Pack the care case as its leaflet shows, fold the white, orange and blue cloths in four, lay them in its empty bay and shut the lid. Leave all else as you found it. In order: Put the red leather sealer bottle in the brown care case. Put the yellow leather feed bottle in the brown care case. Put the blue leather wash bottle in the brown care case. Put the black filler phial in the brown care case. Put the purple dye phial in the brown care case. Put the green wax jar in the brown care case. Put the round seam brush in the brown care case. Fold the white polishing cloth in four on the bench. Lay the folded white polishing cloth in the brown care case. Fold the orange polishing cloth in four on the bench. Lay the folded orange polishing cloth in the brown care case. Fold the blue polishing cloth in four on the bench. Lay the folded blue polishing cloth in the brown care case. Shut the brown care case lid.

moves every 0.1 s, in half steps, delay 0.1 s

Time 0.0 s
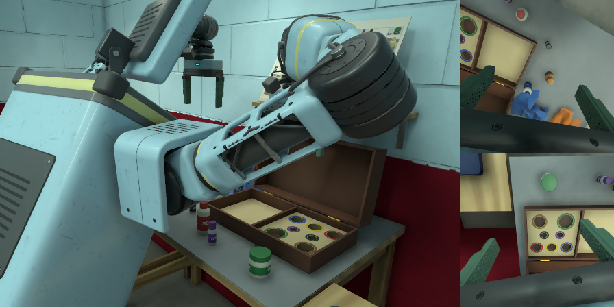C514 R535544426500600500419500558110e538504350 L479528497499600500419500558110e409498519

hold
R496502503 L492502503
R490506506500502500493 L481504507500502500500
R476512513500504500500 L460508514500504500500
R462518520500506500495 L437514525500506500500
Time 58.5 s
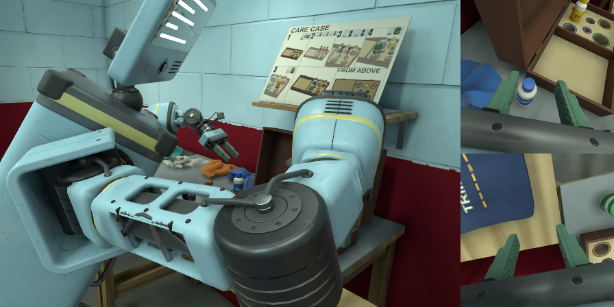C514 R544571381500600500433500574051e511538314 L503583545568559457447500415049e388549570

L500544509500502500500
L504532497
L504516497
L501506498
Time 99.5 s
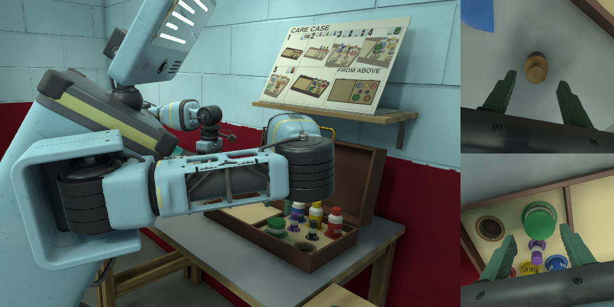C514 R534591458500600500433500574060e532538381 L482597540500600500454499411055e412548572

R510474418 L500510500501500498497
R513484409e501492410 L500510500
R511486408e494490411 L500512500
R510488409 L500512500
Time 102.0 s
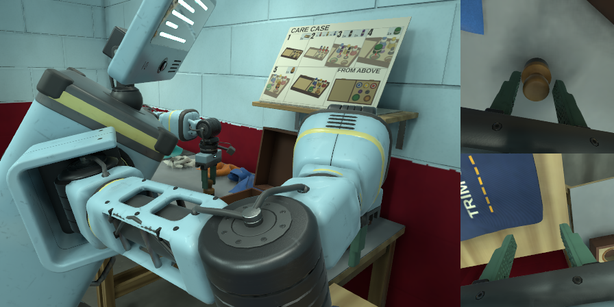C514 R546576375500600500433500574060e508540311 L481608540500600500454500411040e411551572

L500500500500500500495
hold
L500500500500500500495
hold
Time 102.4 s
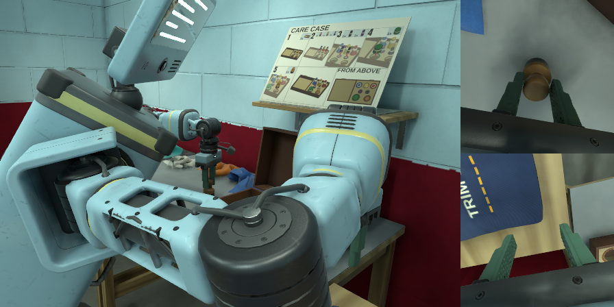C514 R546576376500600500433500574060e508540311 L481608540500600500454500411031e411551572

L500500500500500500495
hold
L500500500500500500495
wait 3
L500488500
L499474497
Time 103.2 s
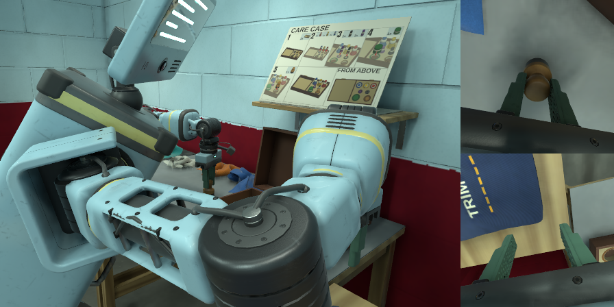C514 R546576376500600500433500574060e508540311 L481608540500600500454500411030e411550572

L500450496
L501428494
L502418492e511470501
Re496492498 L504420487
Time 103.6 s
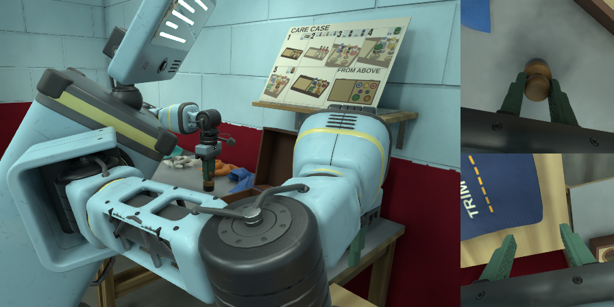C514 R546576376500600500433500574060e508540311 L482595539501600500454500411030e412546572

L515440469499502502500
L529466449499506502500
L539488437500508500500
L545496428500508500500
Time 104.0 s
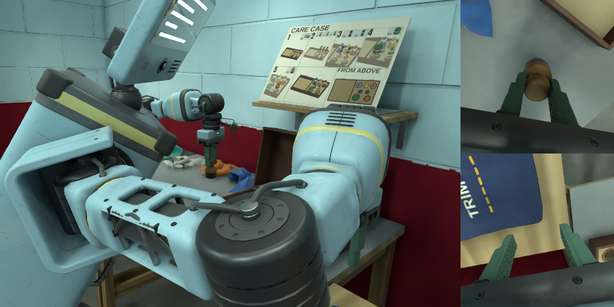C514 R546576376500600500433500574060e508539310 L486584531500600500451500413030e423542570

L545500424500508500500
L543500423500510500500
L546498422500510500500
L545498424498508499500
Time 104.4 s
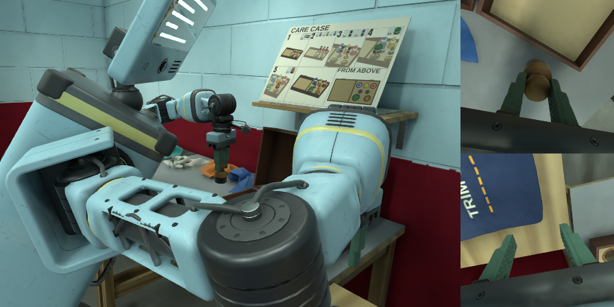C514 R546576376500600500433500574060e508539310 L495584515499600500445500416030e441541565

L545500424498508499500
L545500424500508500500
L545498424501508498500
L544498426501508498500e564486449
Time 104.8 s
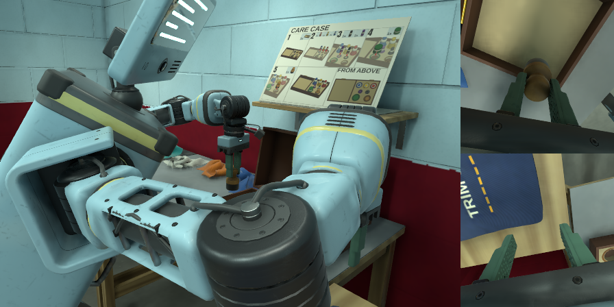C514 R546576376500600500433500574060e508539310 L505584499499600500440500420030e457540555

L545500424498510499500
L545498424498510499500
L544498426500508500500
L544498426500508500500
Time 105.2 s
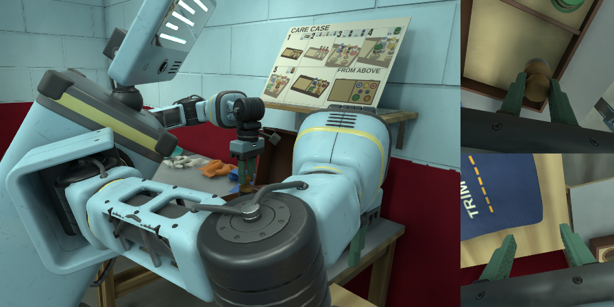C514 R546576376500600500433500574060e508539311 L515584483500600500435500424030e471539542

L549500426
L553500430501504498500
L556502434
L560502435
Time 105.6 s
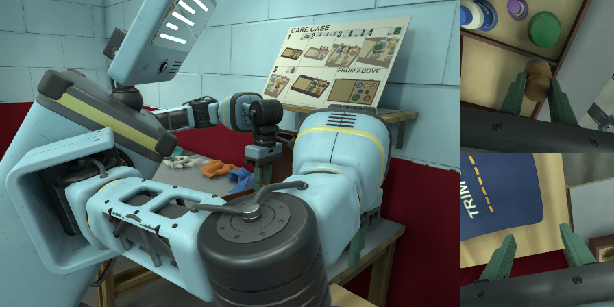C514 R546576376500600500433500574060e508539311 L526584467499600500432500427030e481538526

L560502435498500499500
L559502437
L559502437
L559502437
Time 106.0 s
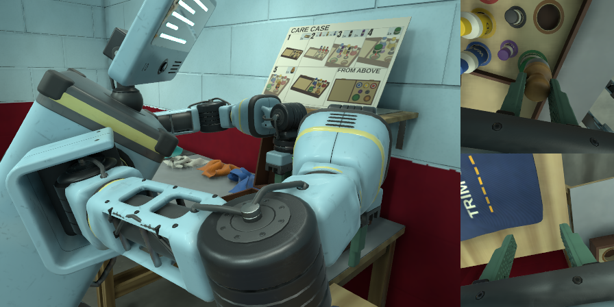C514 R546576376500600500433500574060e508539311 L539584453499600500432499427030e488538507

L553510444
L544524454
L528548474
L513566491
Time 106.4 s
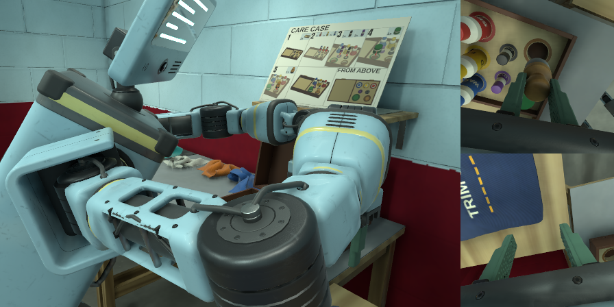C514 R546576375500600500433500574060e508539311 L550588442500600500432499427030e491541491

L504558502
L499536502
L500516500
hold
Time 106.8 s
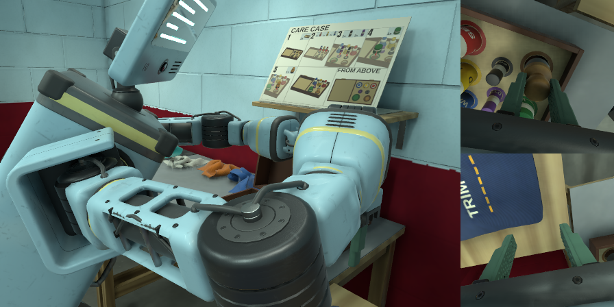C514 R546576376500600500433500574060e508539311 L550599442500600500432500427030e491546491

hold
hold
L499500502
L501502503
L502506501
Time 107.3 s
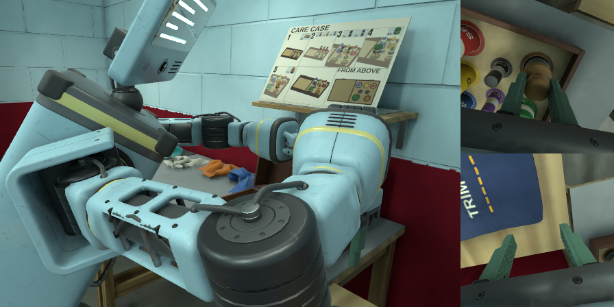C514 R546576375500600500433500574060e508539310 L550599442500600500432500427030e491546492

L500510500
L500512500
L500512500
L500508500
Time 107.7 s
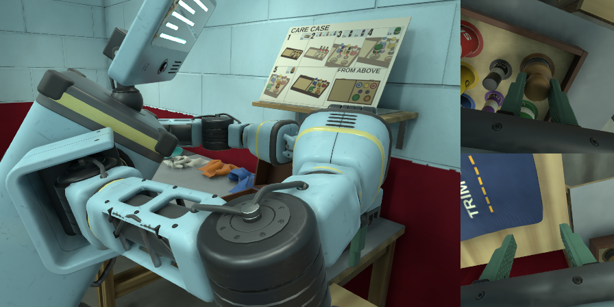C514 R546576375500600500433500574060e508539310 L551601442500600500432500427030e491547492

L500504500
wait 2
L500500500
hold
L500502500
L500508500
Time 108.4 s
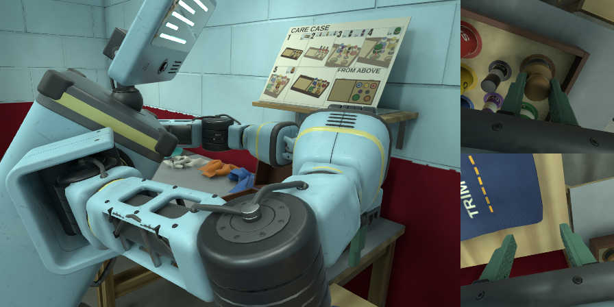C514 R546576375500600500433500574060e508539310 L551602442500600500432500427030e491547492

L500514500
L500516500
L500516500
L500510500
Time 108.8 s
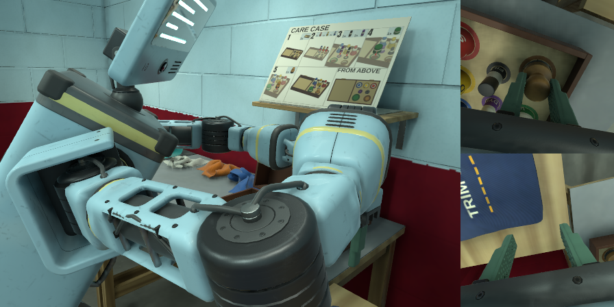C514 R546576376500600500433500574060e508539310 L551605442500600500432500427030e491549492

hold
hold
L500504500500500500512
hold
hold
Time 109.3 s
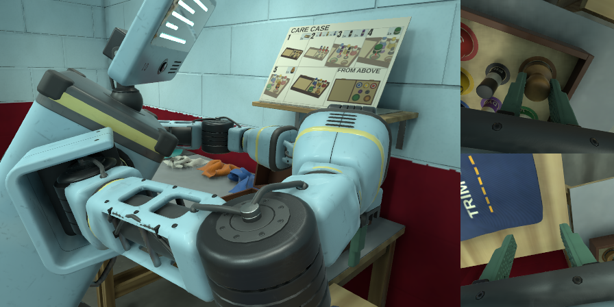C514 R546576376500600500433500574060e508539310 L550605442500600500432500427041e491549492

hold
L500500500
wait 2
L500488500
L500472500
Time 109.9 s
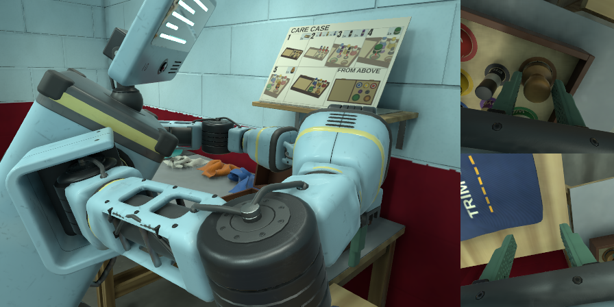C514 R546576375500600500433500574060e508539310 L550606442500600500432500427042e491549492

L500444500
L497424501
L492420507
L483430521500502500500
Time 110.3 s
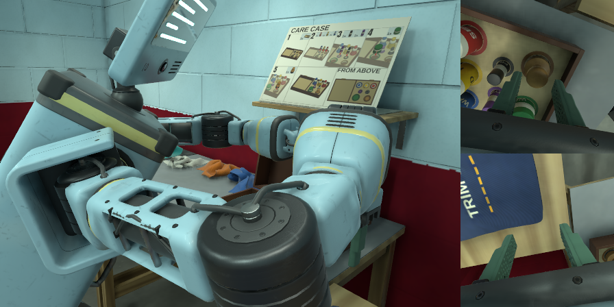C514 R546576375500600500433500574060e508539310 L550593442500600500432500427042e491541492

L470452545500506500500
L456470563502508501503
L448480573500510500500
L443482573499510502500
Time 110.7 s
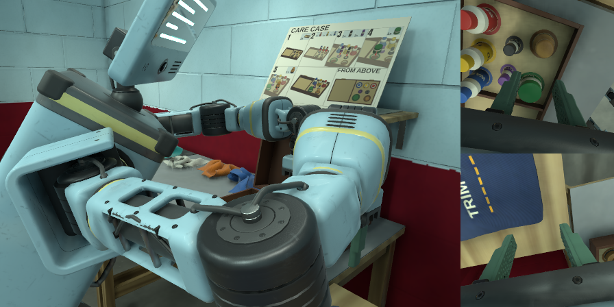C514 R546576376500600500433500574060e508539310 L543583452501600500429501430045e488537509

L442484574499510502500
L444486575502510501500e462488588
L444486575502510501500
L445484574499510502500
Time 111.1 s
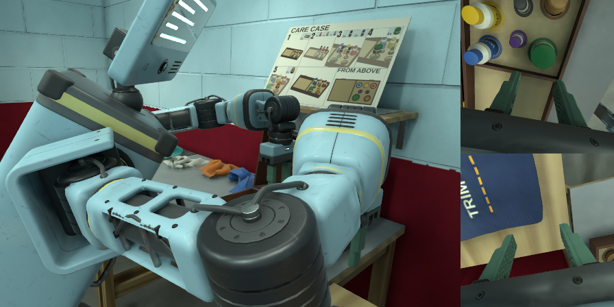C514 R546576376500600500433500574060e508539310 L531580468501600500424501435045e479535529

L445484574499510502500
L446484576499510502503
L446484576502510501500
L445484574502510501500
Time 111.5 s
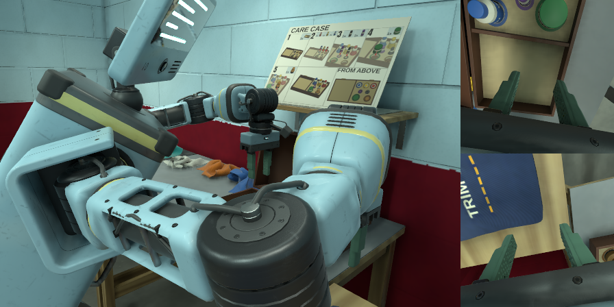C514 R546576375500600500433500574060e508539310 L519576485500600500419500441048e468536545

L446482572499510502500
L445484574499508502500
L445484574502508501500
L445484574502510501500e423488550
